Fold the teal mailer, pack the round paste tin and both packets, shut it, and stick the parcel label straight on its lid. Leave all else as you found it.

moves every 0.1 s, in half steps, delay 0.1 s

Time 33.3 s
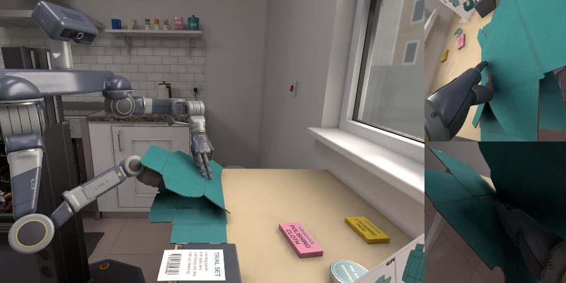C515 R476614458530595511589468534030t556604574i527643597m505654602r483645598l460623585e389599387 L487591482494599514462485591051t527417589i529356596m505346602r490463558l479462555e455543572

Rr501494506
hold
Rr500495505
Rm500475520r500495504
hold
Ri500495506r500496504
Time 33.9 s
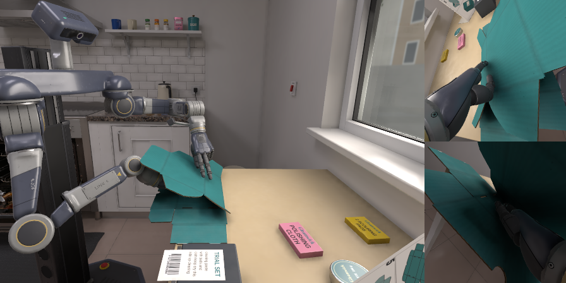C515 R476614458530595511589468534030t556604574i527643597m504654602r483644598l460623585e389599387 L487591482494599514462485591051t528417589i529356596m505346602r490463558l479462555e455543572

hold
hold
Rr500495505
Ri500496505
hold
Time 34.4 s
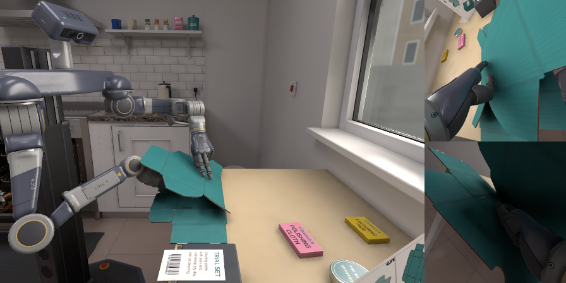C515 R476614458530595511588468534030t556604574i527643597m504654602r482644598l460623585e389599387 L487591482494599514462485591051t527417589i529356596m505346602r490463558l479462555e455543572

Ri500496504r500496505
Ri500495505
Ri500496504
Rr501496504
Rm501476519
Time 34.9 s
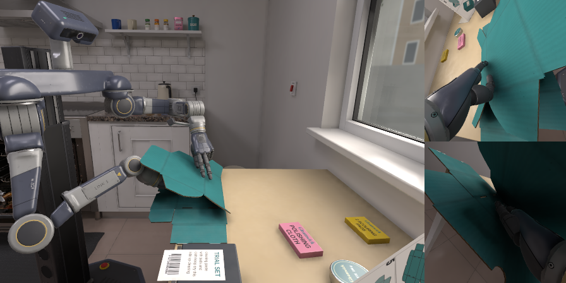C515 R476614458530595511588468534029t556604574i527643598m504653602r482644598l460623585e389599387 L487591482494599514462485591051t528417589i529356596m505346602r490463558l479462555e455543572

Ri500497503
Ri500497502
Ri500497502r500497503
Ri500497502
Ri500498501m501477519
Ri500499499
Ri500500498
Ri500500498r501497503 Lt500499497i496502502
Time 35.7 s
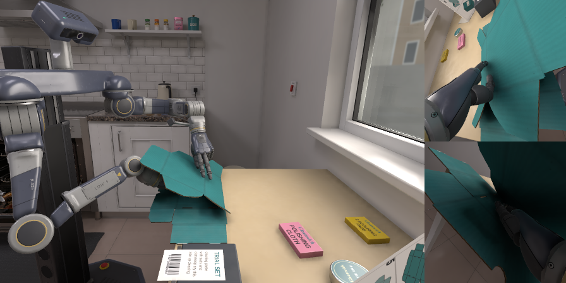C515 R476614458530595511588468534030t556604574i527644597m504654601r482645597l460623585e389599387 L487591482494599514462485591052t528417589i529356596m505346602r490463558l479462555e455543572

Ri500498499 Lt500498495i494502503
Ri500498501r500497504 Lt500497494i493504505
Ri500499501m501475521r500496505 Li496507509
Ri500499501 Lt501499500i499510511
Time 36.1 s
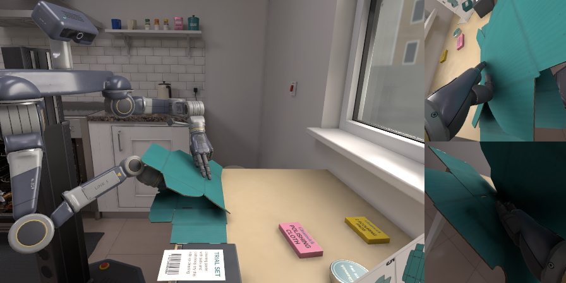C515 R476614458530595510589469534030t556604574i527643594m504655600r482646597l460623585e389599387 L487591482494599514463485591050t527415584i523354594m505346602r490463558l479462555e455543572

Rm501474521 Lt500501505i504508509
Ri500499502
Lt502504506i506501500l499500500
Ri500499503m501473522 Lt503506506i508500499
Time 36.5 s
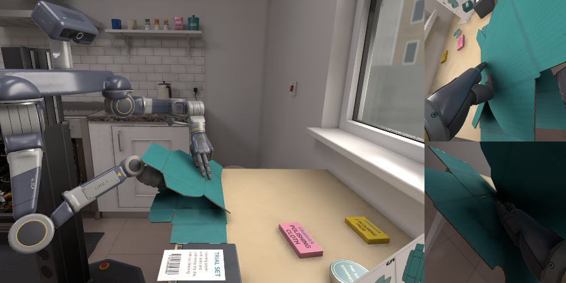C515 R476614458530595510589469534030t556604574i527643595m504654600r482645597l460623585e389599387 L487591482494599514463485592049t527415587i525355596m505346602r490463558l479462555e455543572

Ri500498503 Lt504507506i509501500
Lt503507505i507504504
Ri500498503r500495505 Li504506507l501500500
Ri500496505m500472522 Lt499503504i501508509
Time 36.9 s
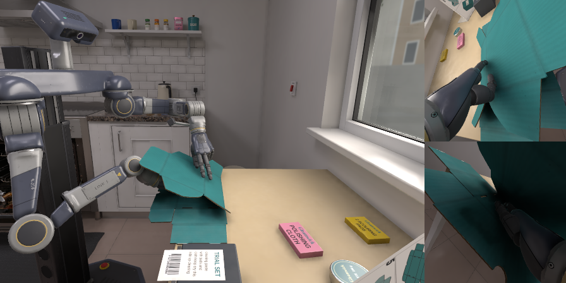C515 R476614458530595511589468534030t556604574i527644596m504654601r482645597l460623585e389599387 L488591482494599515462484591054t532420589i530355594m505346602r490463558l478462555e455543571

Ri500498504
hold
Ri500498503m501472522r501496505
hold
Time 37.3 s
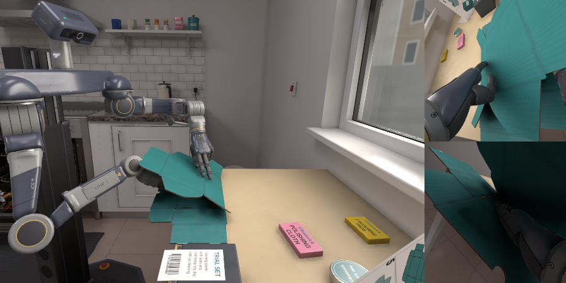C515 R476614458530595511588468534030t556604574i527644597m504654601r482645597l460623585e389599387 L487591482494599514462485591054t530420589i528356596m505346602r490463558l478462555e455543571

hold
Ri500498502
Rr500496504
Ri500498502
Ri500499501
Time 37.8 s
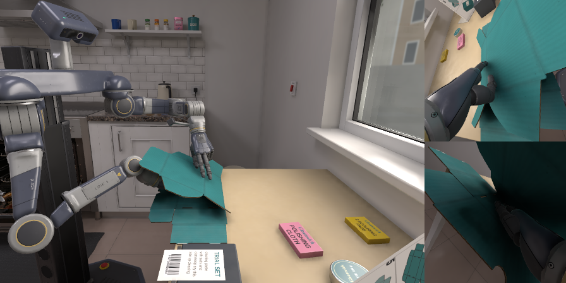C515 R476614458530595511588468534030t556604574i527643597m504654602r482645598l460623585e389599387 L487591482494599514462485591054t530420589i528356596m505346602r490463558l478462555e455543571

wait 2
Ri500499500m501473522
Ri500499500
Ri500499500 Lt498494497i498501502l501500500
Ri501499499 Lt496491495i497502503
Ri501500498 Lt494490493i496504504
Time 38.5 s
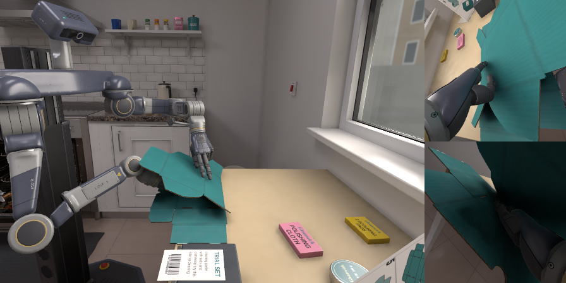C515 R476614458530595511588468534030t556604574i527643597m504654602r482645598l460623585e389599387 L487591482494599514462484591052t529417588i526354595m505346602r490463558l478462555e455543572

Ri501501497 Li499503503
Ri501502496 Lt499500500i502503504
Ri501502495r501497504 Lt503505504i505507508
Ri501503494 Lt504506505i507509510
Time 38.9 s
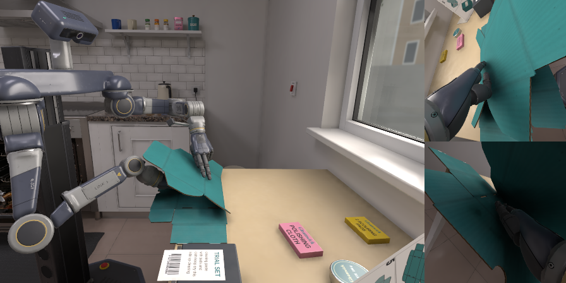C515 R476614458530595511588468534030t556604574i527644596m504654601r482645597l460623585e389599387 L487591482494599514463484591046t525410583i524353593m505346602r490463558l479462555e455543572

Ri501503494m501472522 Lt505507504i509507508
Ri501503493r500496504 Lt505509505i508508508
Ri500502496r500495505 Lt505511507i507507507
Ri499499501r500496504 Lt503511506i505503502
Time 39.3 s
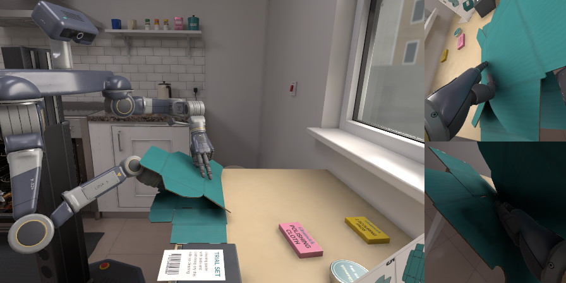C515 R476614458530595510588468534032t556604574i528647592m505654601r483645597l460623585e389599387 L488591482494599514462485591052t530418587i529356596m505346602r490463558l479462554e455543572

Ri499497504 Lt502508503i502502502
Ri499496505 Lt501503499i498502502
hold
hold
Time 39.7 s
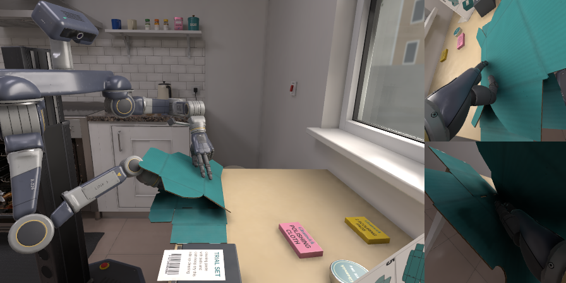C515 R476614458530595510588468534030t556604574i527644595m504654601r482645597l460623585e389599387 L487591482494599515462484591058t532424587i528355595m505346602r490463558l479462555e455543571

Lt497492501i499502502
Ri500499502 Lt494489504i498504505
Lt493489503i498505507
Rm500473521 Lt492489499i500506508
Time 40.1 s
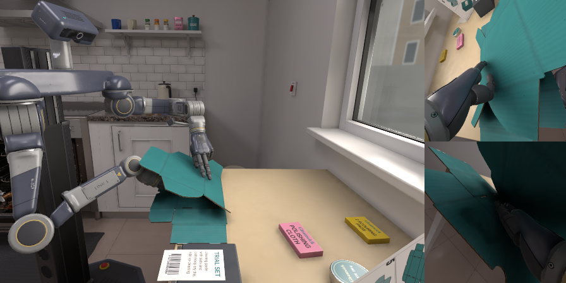C515 R476614458530595510589468534031t556604574i527644596m504654601r482645597l460623585e389599387 L487591482494599515463484591048t527413588i525355595m505346602r490463558l479462555e455543571

Lt494495499i501509510
Lt498501499i504506506
Lt505507500i506502502
Ri500498502 Lt507507501i508502502
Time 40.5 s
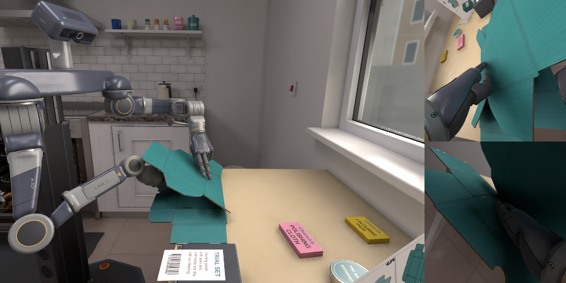C515 R476614458530595511588468534031t556604574i527644596m504654601r482645597l460623585e389599387 L487591482494599514462485591046t524411587i526355595m505346602r490463558l479462554e455543572

Rm501472522 Lt506505501i508504504
Ri500498503 Lt506509504i507504503
Lt506511507i505503502
Lt505511506i502505504
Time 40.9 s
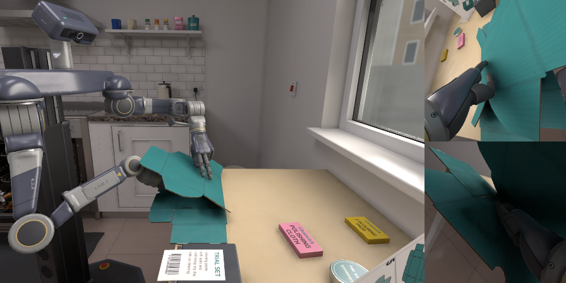C515 R476614458530595511588468534030t556604574i527644596m504654601r482645597l460623585e389599387 L488591482494599514462484591052t530417587i530355595m505346602r490463558l479462554e455543572

Rm501472522 Lt503511505i498506507
Ri500497504 Lt502507502i495506508
Lt500500497i493504506
Ri500496505
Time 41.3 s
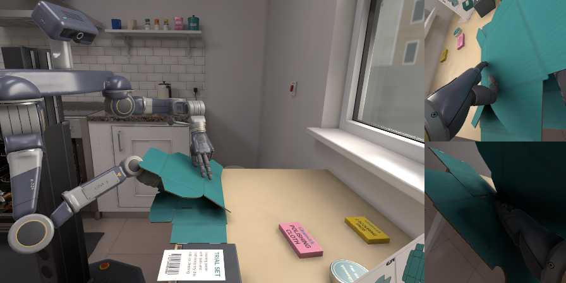C515 R476614458530595511588468534030t556604574i527644597m504654601r482645597l460623585e389599387 L487591482494599515462484591059t533425588i527356597m505346602r490463558l479462555e456543571

Ri501498502 Lt498491500i501501500
Ri500495505 Lt495489503i504500500
Ri501498501m501472522 Lt493489503i507500500
Lt493491501i507504503
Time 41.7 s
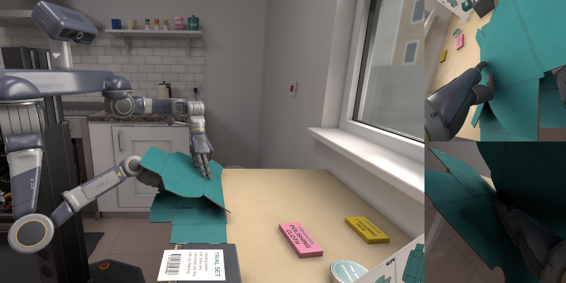C515 R476614458530595511588468534030t556604574i527643598m504653602r482645598l460623585e389599387 L487591482494599515463484591049t530415587i526354594m505346602r490463558l479462555e455543571

Ri501499500 Lt493497502i508502502
Ri501499500 Lt498504502i507503502
Ri501499500r500497503 Lt501508501i505507507
Ri500499499 Li503507508
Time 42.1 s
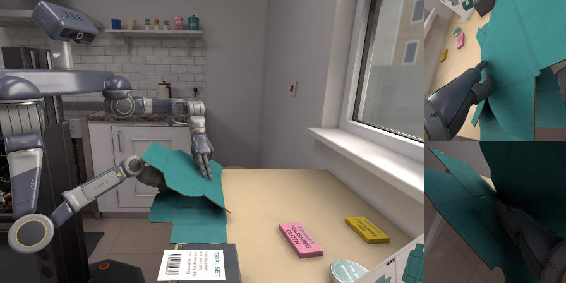C515 R476614458530595511588468534030t556604574i527643598m504653602r482644598l460623585e389599387 L487591483494599514462484591046t523411588i529354593m505346602r490463558l479462554e455543572

Ri500499498 Li501510511
Ri501500497 Li499509510
Ri500499499 Li498510511
Ri501502496 Li498510510
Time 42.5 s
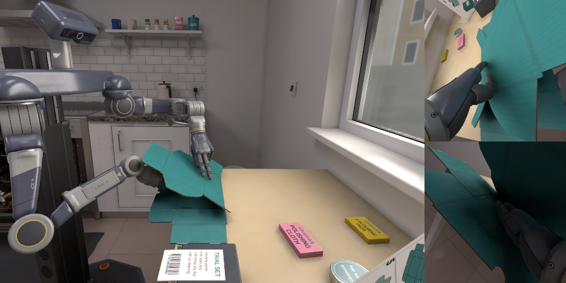C515 R476614458530595511588468534030t556604574i527643595m504654601r482645597l460623585e389599387 L487591482494599514462485591050t525416588i527356596m505346602r490463558l479462555e455543572

Ri500501500
Ri500500501m501472522 Li500510510
Ri499500502 Li502510510
Ri499498503 Li503509510
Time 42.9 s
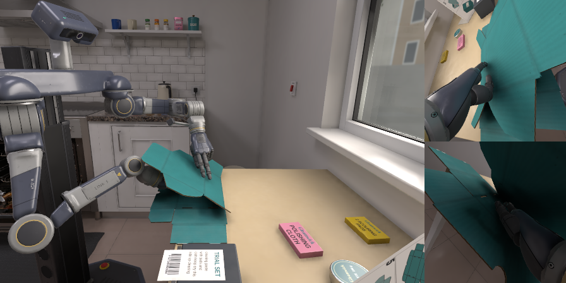C515 R476614458530595511588468534031t556604574i527644595m504654601r482645597l460623585e389599387 L487591482494599514462485591050t525417589i525357597m505346602r490463558l479462555e455543572

Ri500499502 Li505509509
Li506508508
Li506504504
Ri500499502 Li506503502
Li505502501
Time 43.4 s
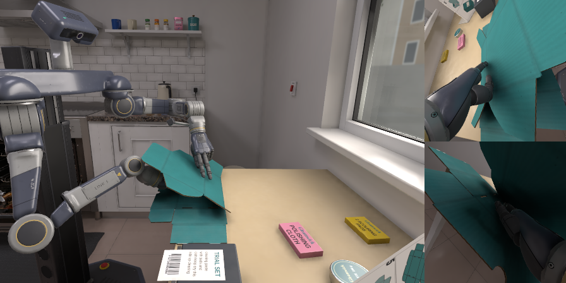C515 R476614458530595511588468534031t556604574i527644596m504654601r482645597l460623585e389599387 L487591482494599514462485591051t525417589i528356596m505346602r490463558l479462555e455543572

Ri500499501 Lt500501501
Ri499497503 Li503505505
Ri499495505 Li501507508
Ri500499501 Li500508509
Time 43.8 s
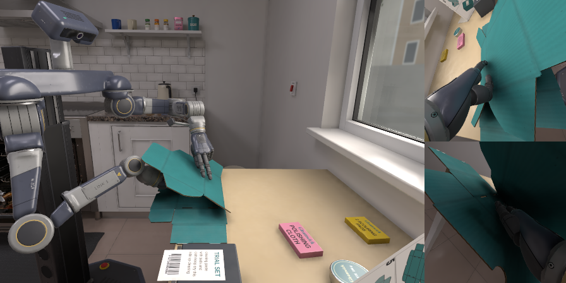C515 R476614458530595511588468534030t556604574i527643598m504653602r482644598l460623585e389599387 L487591482494599514462485591051t525417588i527355595m505346602r490463558l479462555e455543572

Ri500499500m501473522 Li499506508
Ri500499500
Ri500499499
Ri500499499r501497503
Ri500499499
Ri500499499
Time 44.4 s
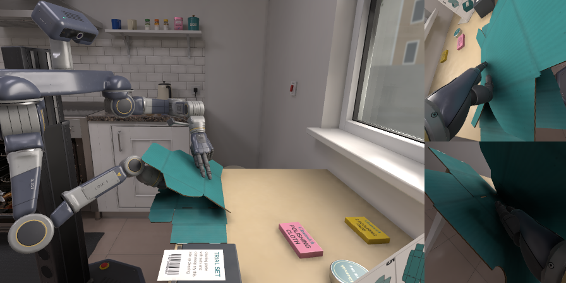C515 R476614458530595511588468534030t556604574i527643597m504654602r482644597l460623585e389599387 L487591482494599514462485591051t525417589i526355596m505346602r490463558l479462555e455543572

Ri500500498r501497504
Ri500500497m501473521
Ri500501496
hold
Rm500472522r500497504
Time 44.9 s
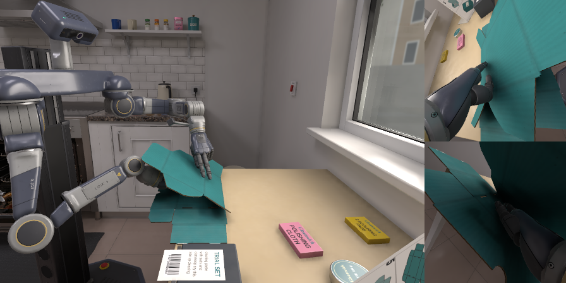C515 R476614458530595511589468534030t556604574i527644595m505654601r483645597l460623585e389599387 L487591482494599514462485591051t525417589i526355596m505346602r490463558l479462555e455543572

Ri500501500
Rr500498502
Ri500500502r500497503
Ri500498504
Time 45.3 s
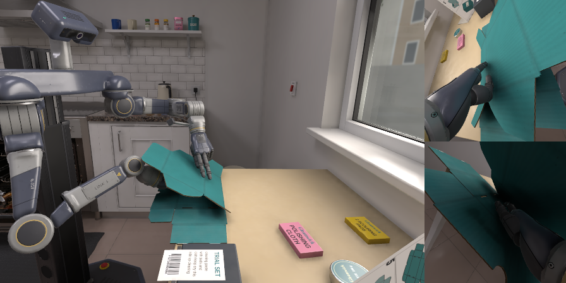C515 R476614458530595510589468534031t556604574i527645593m504654601r482645597l460623585e389599387 L487591482494599514462485591051t525417589i526355596m505346602r490463558l479462555e455543572

Ri500498503
hold
Rm501472522r500498502
hold
Ri500499502r500498501
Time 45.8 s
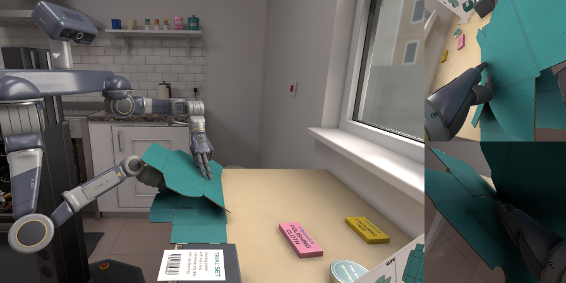C515 R476614458530595510588468534030t556604574i527644596m504654601r482645598l460623585e389599387 L487591482494599514462485591051t525417589i526355596m505346602r490463558l479462555e455543572

Rr500498501
Rr500498500
Rr500499499
Rr500500498
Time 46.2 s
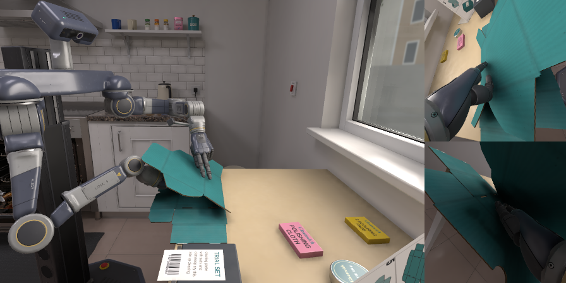C515 R476614458530595510589468534031t556604574i527644596m504654601r482645597l460623585e389599387 L487591482494599514462485591051t525417589i526355596m505346602r490463558l479462555e455543572

Rm501471522r500498500
hold
Ri500498501r500499501
Ri500498501m501471523
Ri500498501r500500502
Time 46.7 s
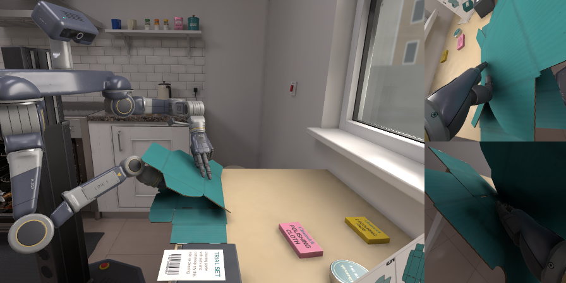C515 R476614458530595511589468534031t556604574i527644596m504654601r482644596l460623585e389599387 L487591482494599514462485591051t525417589i526355596m505346602r490463558l479462555e455543572

Ri500498501m501471523
Ri500499500r500499502
Ri500498501
Ri500500498r500498502
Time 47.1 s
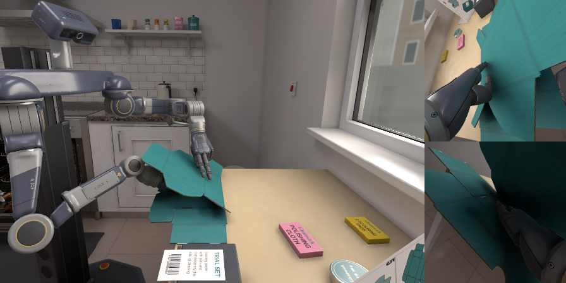C515 R476614458530595511589468534030t556604574i527644597m504654601r482645597l460623585e389599387 L487591482494599514462485591051t525417589i526355596m505346602r490463558l479462555e455543572

Ri500499499
Ri501501496r500498503
Ri501501497
Ri501502494
Ri500500499r500499502
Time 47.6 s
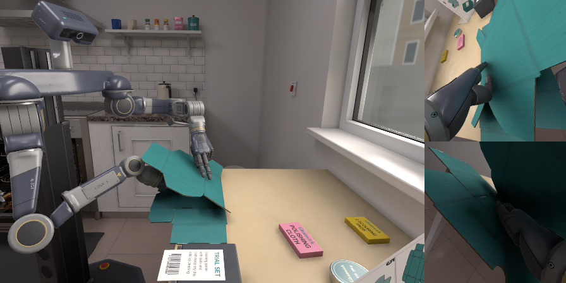C515 R476614458530595511589468534031t556604574i527645595m504654601r482645597l460623585e389599387 L487591482494599514462485591051t525417589i526355596m505346602r490463558l479462555e455543572

Ri499500502
Ri499498505m501470523
Rr501496504
Rr501495505
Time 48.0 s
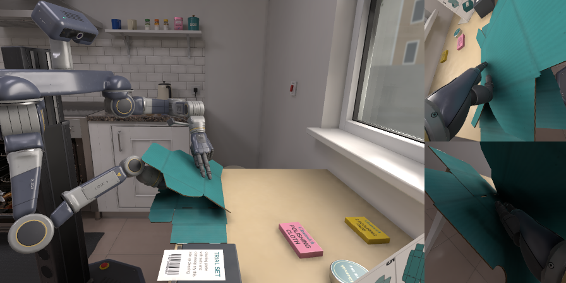C515 R476614458530595510589469534031t556604574i527645595m504654601r482646597l460623585e389599387 L487591482494599514462485591051t525417589i526355596m505346602r490463558l479462555e455543572

Rr500497504
Rr500499501
hold
Rr500499500
Rr500498502
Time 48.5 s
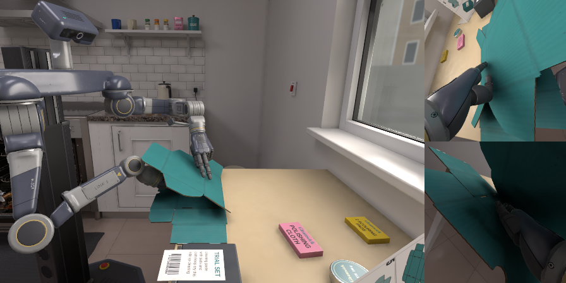C515 R476614458530595511589468534031t556604574i527645596m504654601r482646597l460623585e389599387 L487591482494599514462485591051t525417589i526355596m505346602r490463558l479462555e455543572

Ri500498502
hold
hold
Ri500498502r500498503
Li502499498
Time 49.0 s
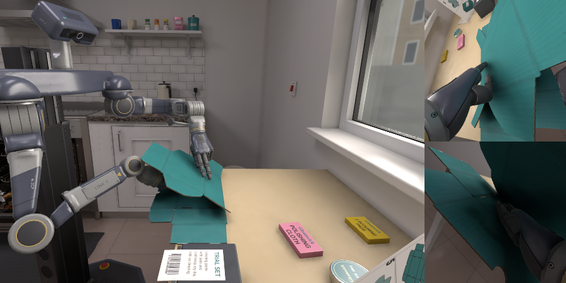C515 R476614458530595511589468534030t556604574i527644596m504654601r482645597l460623585e389599387 L487591482494599514462485591051t525417589i526355596m505346602r490463558l479462555e455543572

Ri500497503 Li503497495
Rr500499501 Li504497494
Li504501500
Ri500497504 Li502505506
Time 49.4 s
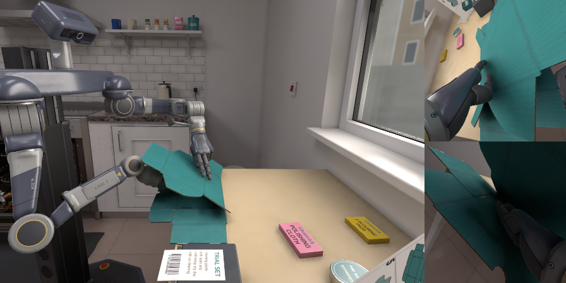C515 R476614458530595511589468534030t556604574i527644596m504654601r482646597l460623585e389599387 L487591482494599515462484591052t525416587i528353591m505346602r490463558l479462555e455543572

Rr500498502 Li500507509
hold
Rr500497502 Li497505507
Li497504506
Li497504506
